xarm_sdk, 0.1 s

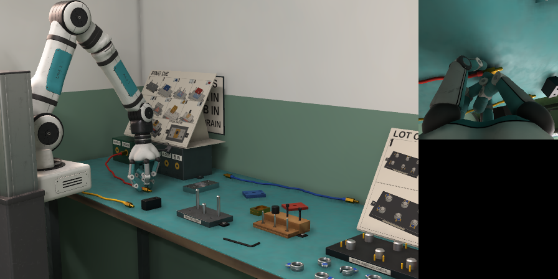R 425 -89 18, -5 -12 -99, -97 -25 8, 16, tips 0 -18 145, -22 7 85, -3 -2 131, -16 21 147, 14 6 110. Base. Camera -1005 -1432 531, 79 59 -18, 60 -80 -1
arm.set_servo_cartesian([425.2, -89.2, 17.8, 175.2, -6.0, -75.2])
arm.set_gripper_position(86)
arm.move_thumb(0.0, -17.8, 144.8)
arm.move_index(-21.8, 7.1, 85.2)
arm.move_middle(-3.1, -1.7, 130.9)
arm.move_ring(-16.0, 21.4, 147.0)
arm.move_little(14.1, 5.7, 109.7)
base.move(0.0, 0.0, 0.0)

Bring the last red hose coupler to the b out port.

arm.set_servo_cartesian([425.3, -89.3, 17.8, 175.2, -6.0, -75.2])
arm.set_gripper_position(56)
arm.move_thumb(0.0, -8.8, 144.8)
arm.move_index(-19.8, 6.8, 93.3)
arm.move_middle(-4.0, -3.3, 129.1)
arm.move_ring(-11.0, 15.4, 147.0)
arm.move_little(20.3, 6.6, 96.2)
base.move(0.0, -0.1, 0.0)
